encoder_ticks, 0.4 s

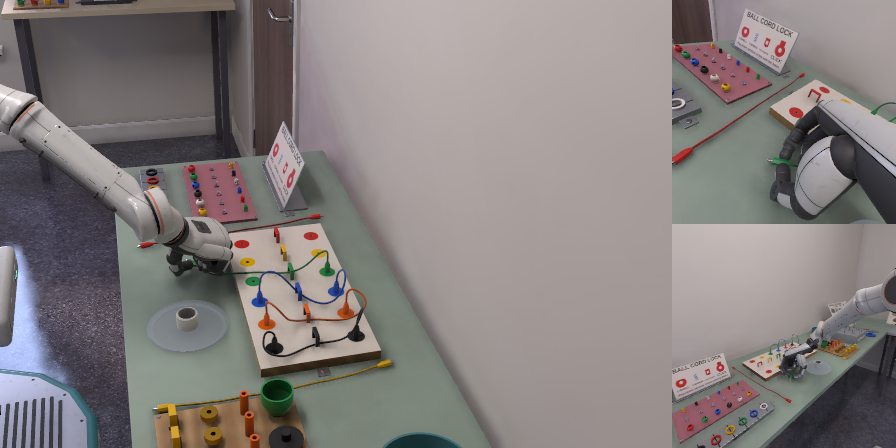R joints 31 17 107 32 66 -93, 578 -112 10, -12 31 -94, 93 36 0, 0, tips 25 52 154, 28 79 156, 9 61 95, -14 58 85, -30 57 77. Torso joints 333. Base. Camera 448 -1514 1002, 26 81 -53, 96 -28 4
2400,2242,3270,2418,2794,994,0,25,52,154,28,79,156,9,61,95,-14,58,85,-30,57,77,333,0,0,2048

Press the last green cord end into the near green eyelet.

2338,2149,3302,2378,2571,1149,0,25,60,151,28,70,152,9,63,90,-14,60,80,-30,59,73,333,0,0,2048
